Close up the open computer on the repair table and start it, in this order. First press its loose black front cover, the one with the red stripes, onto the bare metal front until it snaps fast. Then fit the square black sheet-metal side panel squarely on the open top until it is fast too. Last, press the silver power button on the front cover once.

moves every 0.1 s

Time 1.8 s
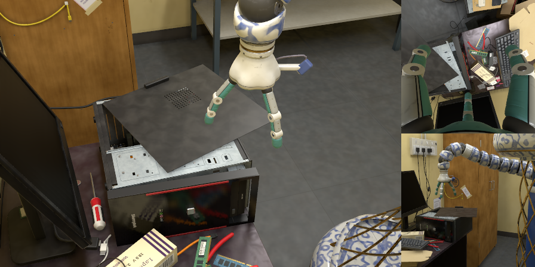C541 R525643425500600500450500413142t500418647i571541647m429541647e563576478

R501499500
R498503494497508502500
R493511485492520504500
R489519479488530506500
R487522476486535506500
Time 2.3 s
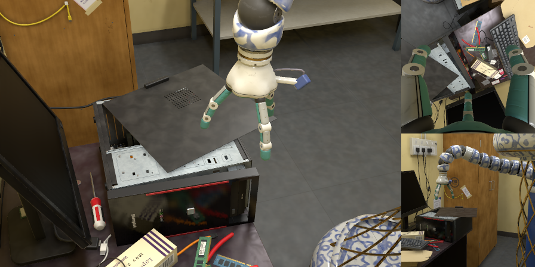C541 R522647420495600492431491428142t500418647i571541647m429541647e563580479

R487524475485537507500
R487526476485538507500
R488528477485538507500
R487529478484537508500
R491524481487530507500
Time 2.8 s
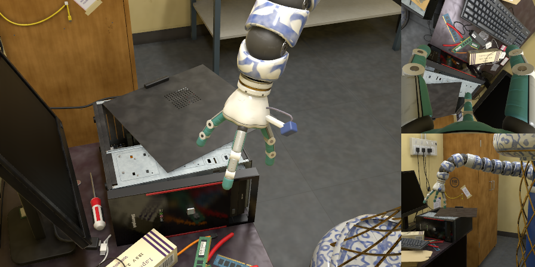C541 R515659409477595479406472478142t500418647i571541647m429541647e567589479

R495516487491519505500
R498509493494511503500
R498506498496508502500
R499506499497507501500
R500505498498506501500
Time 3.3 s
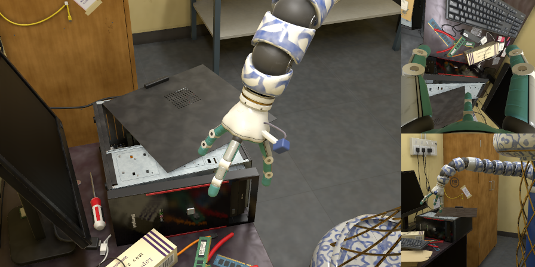C541 R513663406469592477405468497142t500418647i571541647m429541647e570592479

R499505498498506501500
R499504497498506501500
R499504497497506502500
R499503497497505502500e516559487
R499505498497506502500
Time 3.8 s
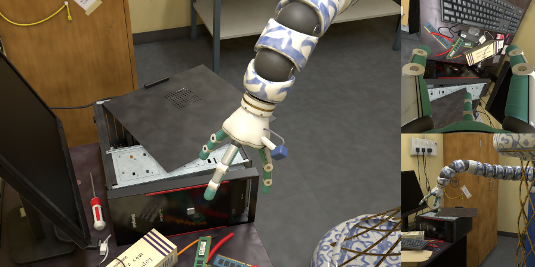C541 R513664404467591476406466503142t500418647i571541647m429541647e572599477

R497506500497508502500e517549486
R496508502497509501500e516540488
R496514501496513502500e517536487
R494517496494518503500e518532485
R494520493493521504500e519529484
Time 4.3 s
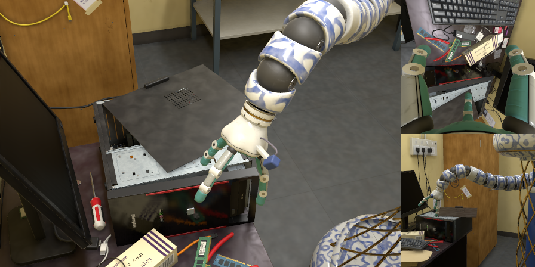C541 R510669404460589477409465522142t500418647i571541647m429541647e578615472

R493523491490526505500
R491527491488531507500
R490532492487534507500
R491534494487534507500
R491534496487533507500
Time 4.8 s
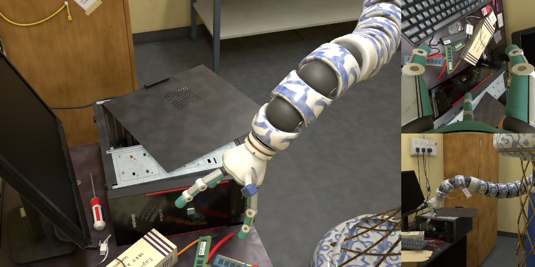C541 R505681400444582484432467565142t500418647i571541647m429541647e587631462

R492534498488533507500
R492532499488533507500
R493533501488533507500
R493535503488533507500
R493539508489528506500
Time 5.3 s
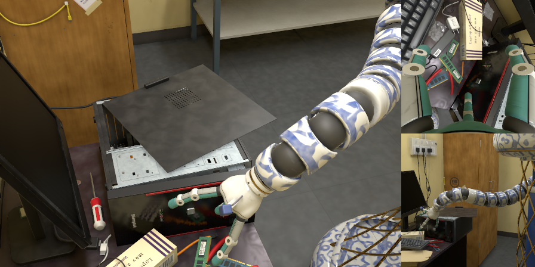C541 R501696401433574500474477594142t500418647i571541647m429541647e594647450

R492545513492522505500
R492547516495513503500
R493544517
R495530513
R498516509
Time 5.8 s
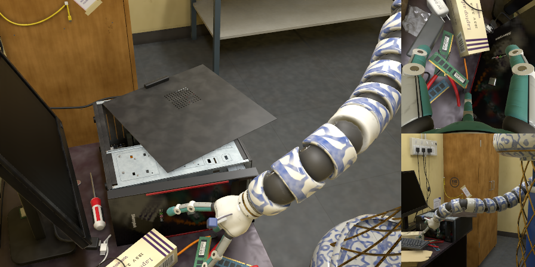C541 R498714408431572507490482598142t500418647i571541647m429541647e594659450

hold
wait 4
R501498500
hold
hold
hold
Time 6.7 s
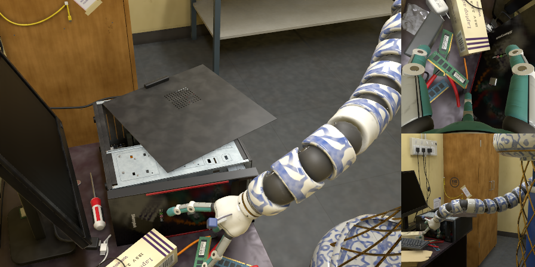C541 R498714408431572506490482598142t500418647i571541647m429541647e594660450

R496498508
R492498516500501500500
R491499522
R493500521
R495501519
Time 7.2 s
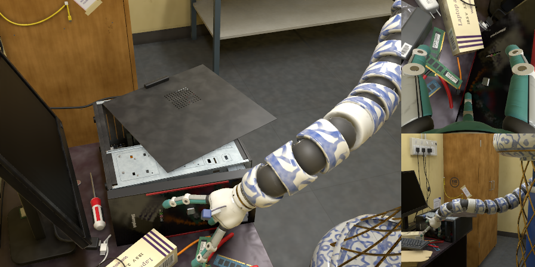C541 R495714414431572507491482598142t500418647i571541647m429541647e593662454

R497500516
R497499515
R497498514500500501500
R497499511
R497500507m500504499
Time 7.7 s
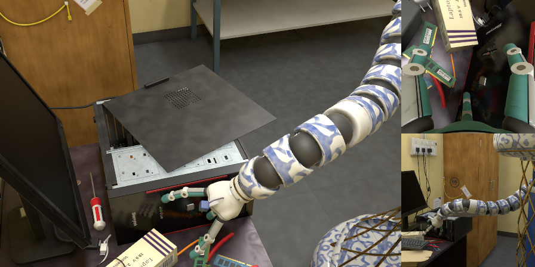C541 R494713419431572506490482598142t500418647i570536648m428536647e595665456

R500501497i501506499m500506499
R503501487i502507498
R505500479i502508498m500507499
R507499475m500505499
R506498481i500501500m500501500
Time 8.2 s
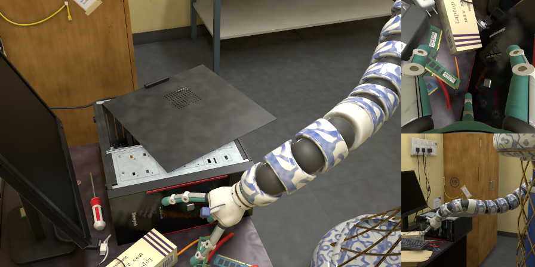C541 R495714413431572507491482598142t500418647i572543646m429543646e593662453

Ri499498500m500499500
hold
Rm500498500
R501499500
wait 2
R501499500
R501500499
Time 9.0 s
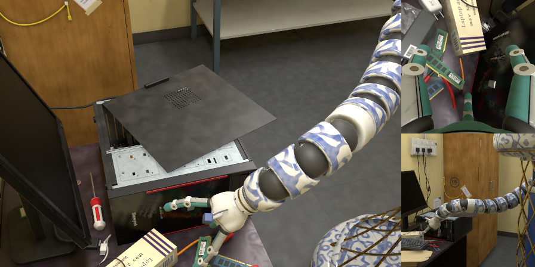C541 R496714411431572507491482598142t500418647i571541646m429541646e593661452

hold
hold
hold
R498499509
R495500517
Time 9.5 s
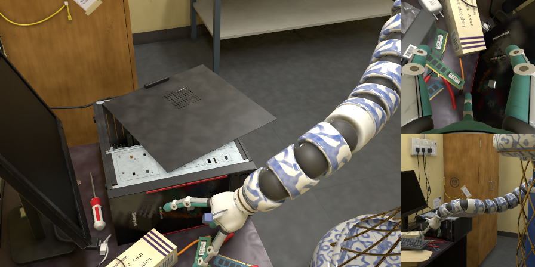C541 R495714412431572507491482598142t500418647i571541646m429541646e593661452

R494501522
R495501521
R496500519
R496498517
R496499514
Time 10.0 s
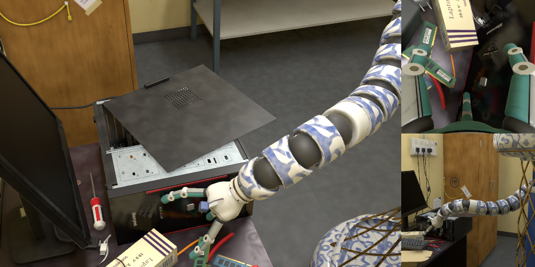C541 R494714419431572506490482598142t500418647i570535647m428535647e594665456

R496500511i501505500
Ri502507499m500506499
Ri502510499m500508499
Ri502512498m500510499
Ri503514497m500512499
Ri503515496m500513498
Ri504516495m500514498
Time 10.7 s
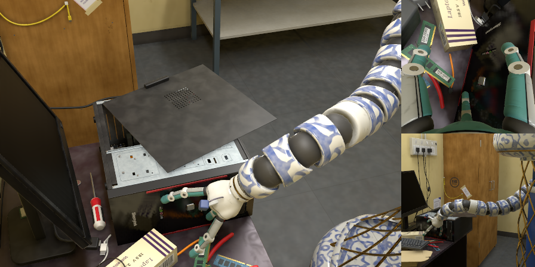C541 R494714419431572506490482598142t500418647i570533649m428533648e595666457

R498501502i504517495m499515497
R501501492i505516494m499516497e495491496
R503501482i505516494m499516496e494487491
R506499477i504516494m500516496
R506498478i503510496
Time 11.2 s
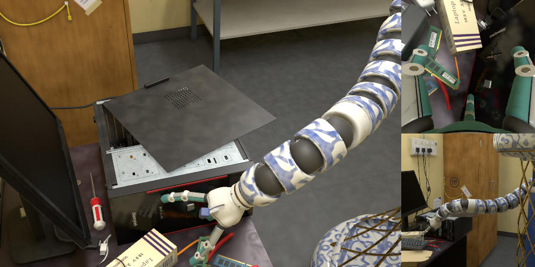C541 R495714414431572507491482598142t500418647i574551643m429551645e593662454

Ri499496502m500497501
Ri497490504m500490502
R501498499i497489504
Rm501494501
hold
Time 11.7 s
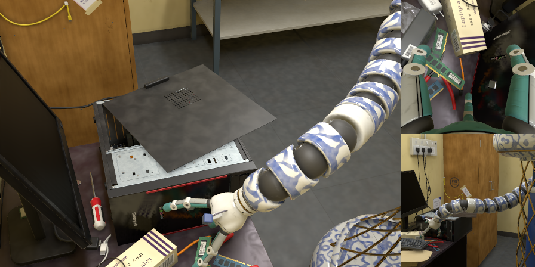C541 R496714411431572507491482598142t500418647i572541646m429542646e593660452

Rm500499500
R500495500e499495500
R500487500e499487500
R501477500e500479500
R501471500e501475500
R501470501e501475500
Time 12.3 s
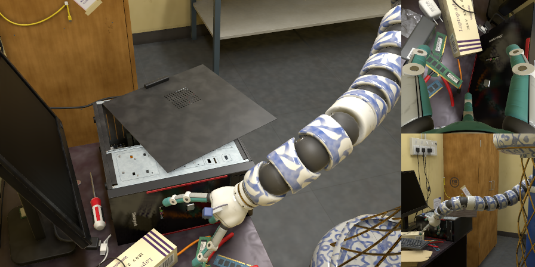C541 R496708411431572507491482598142t500418647i572541646m429541646e593655452

R501473501e500476500
R501478501e500478500
R501477500e500477500
R501477500e500477499
R501480500e499477500
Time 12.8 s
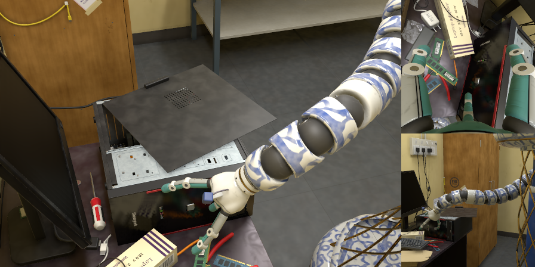C541 R496698411431572507491482598142t500418647i572541646m429541646e593644452

R501487500e500484500
hold
R501498500
hold
hold
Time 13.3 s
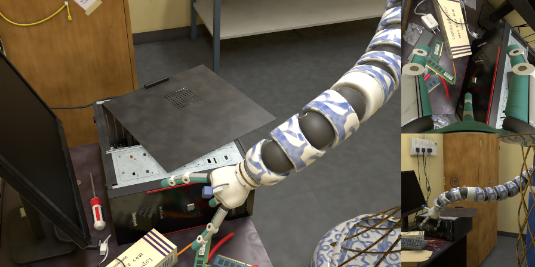C541 R496695411431572507491482598142t500418647i572541646m429541646e593641452

R507476498
R512454497
R517437503500499499500
R518437513501497498500
R516443528503493496500
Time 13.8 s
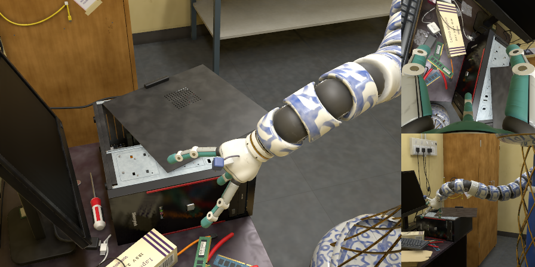C541 R501675412432573505488482598142t500418647i572541646m429541646e599636451

R514450541504489494500
R512461554505485493500
R512471563506484492500
R511479567506483492500
R511486569506483491500e506486521
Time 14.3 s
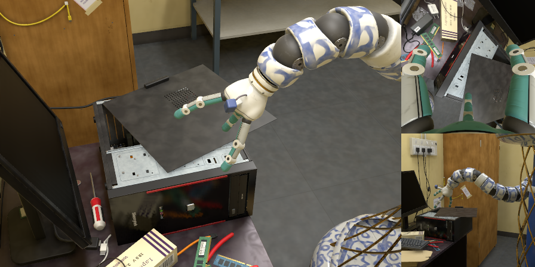C541 R506660436440580495464479591142t500418647i572541646m429541646e607631457

R510493571506484491500
R510499569506484491500
R510510568506484490500
R511508569506483491500
R511509569506483491500
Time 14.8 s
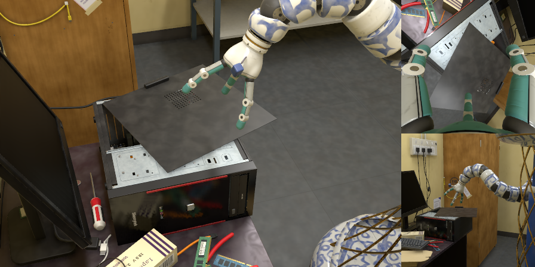C541 R511660465452587487440478577142t500418647i572541646m429541646e606627468

R511511568506483491500
R511513568506483491500
R511516567506483491500e478496533
R512520565506483491500
R512523565506483491500e482490533
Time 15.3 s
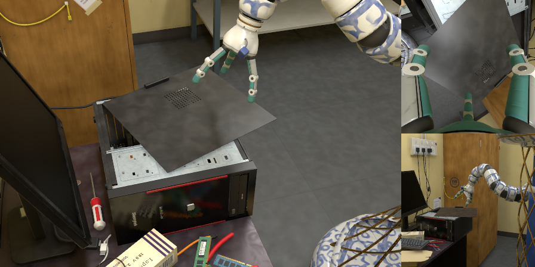C541 R517668494467593484420481557142t500418647i572541646m429541646e597627482

R513527563505484491500
R513531560504486492500
R513535555503491495500
R512535548
R508526532
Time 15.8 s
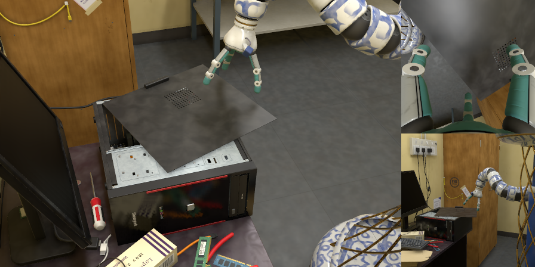C541 R522682518477596484411486543142t500418647i572541646m429541646e593630496

R505514516
hold
hold
R501499499
hold
R501503499
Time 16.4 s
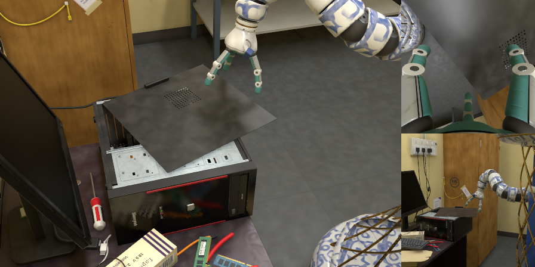C541 R523684521477596484411486544142t500418647i572541646m429541646e593633499

R500512498e502512503
R498517496e501517505
R494514494e499515504
R492506489500502500500
R494502483500504500500
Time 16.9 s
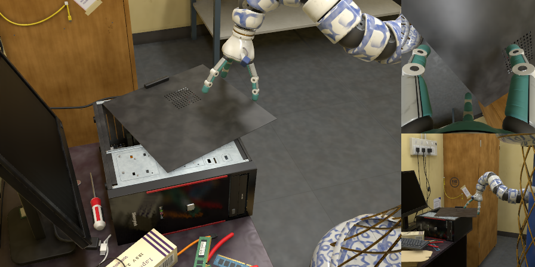C541 R521689519477596485412486545142t500418647i572541646m429541646e593637500

R496500476500506500500
R498499473500507501500
R497499472500508501500e507503485
R496499474500509501500e505506486
R496499474500509500500m501500501
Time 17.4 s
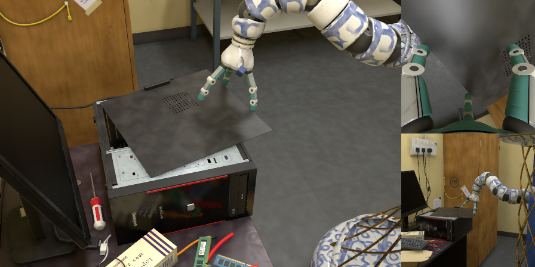C541 R519689508476596487417486554142t500417646i572541646m428541646e595638494

R495499474500509500500
R495499474500509500500
R495500474500509501500
R495500474499508501500t500501500
R494500474499508500500
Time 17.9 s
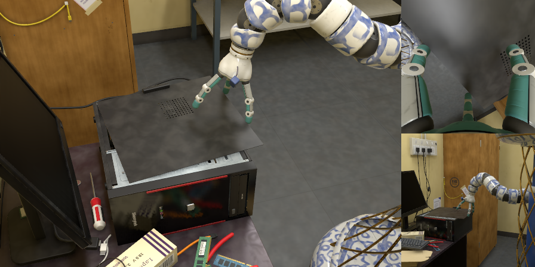C541 R516689497474596490424486564142t500418646i572541646m428541647e596637488

R493499475499508500500
R492499478500507501500t500501501
R493499482500506501500
R493500485500505501500
R494500489
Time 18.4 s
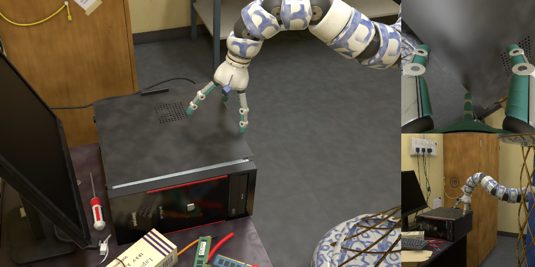C541 R513689489473596493431486571142t500418647i572541646m428541647e596636485

Rm502499500
R501498498
R508496502500501500500t500501500
R510489502
R507479501t500500499m500501500
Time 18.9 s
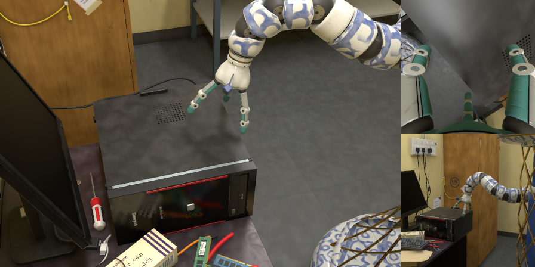C541 R514688489473596493432486572142t500419647i572541646m430540647e596636484

R493476497m499501500
R470480492500500501500t500499500
R453489487t500499500e457493522
R445496486499500501500e449496529
R445498485499500502500e449493533
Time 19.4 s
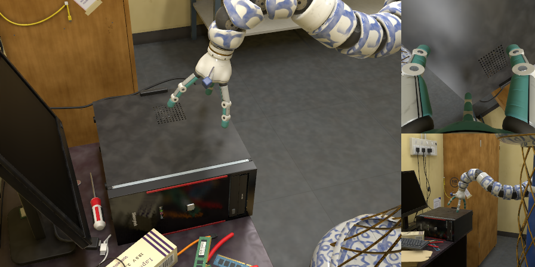C541 R499679485472596494432484571142t500418647i572541646m429541647e584631489

R448502484e451489535
R452509484498500501500e452490535
R455506487e454492528
R456504488e454492521
R457504488498500502500e457490516
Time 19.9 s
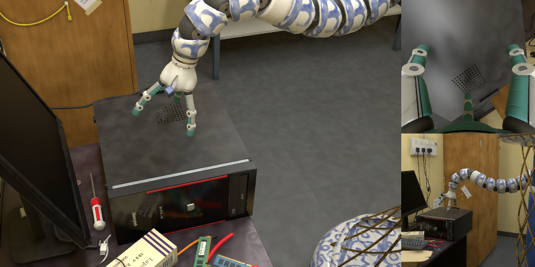C541 R478682479471596494432484572142t500418647i572541646m429541647e563626502

R468501491e468490510
R482500495
hold
hold
hold
